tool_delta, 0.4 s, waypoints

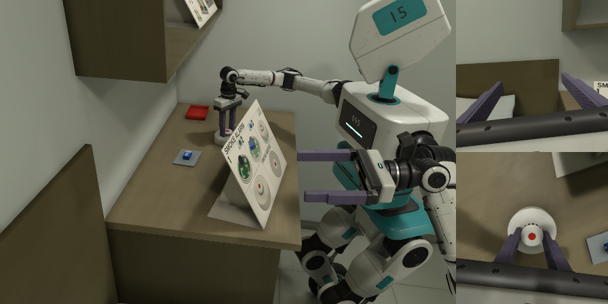R 25 760 1465, 0 100 0, -69 0 -73, 46. L 186 444 667, -100 7 5, 4 -7 100, 128. Base. Camera 814, 2 51 86, 100 -4 0

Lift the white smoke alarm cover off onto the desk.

R500500504500500472491 L500500500
